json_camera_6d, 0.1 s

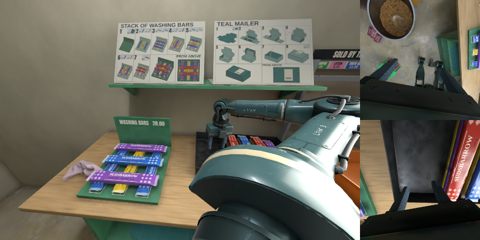R 181 129 602, 0 90 44, 99 -5 12, 59. L -454 155 17, 0 90 44, 57 -36 74, 110. Base. Head -55 26. Camera 507, 0 -90 -44
{"right": {"position": [0.181, 0.129, 0.602], "rotation": [-0.128, -0.441, 0.888, 0.992, -0.054, 0.116], "gripper": 0.059}, "left": {"position": [-0.454, 0.155, 0.017], "rotation": [-0.819, -0.252, 0.515, 0.573, -0.361, 0.736], "gripper": 0.110}, "base": [0.000, 0.000, 0.000], "head": [-0.960, 0.455]}

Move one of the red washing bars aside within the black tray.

{"right": {"position": [0.235, 0.118, 0.618], "rotation": [0.042, -0.449, 0.893, 0.999, 0.012, -0.041], "gripper": 0.059}, "left": {"position": [-0.454, 0.154, 0.017], "rotation": [-0.819, -0.252, 0.515, 0.574, -0.360, 0.736], "gripper": 0.110}, "base": [0.000, 0.000, 0.000], "head": [-0.959, 0.455]}
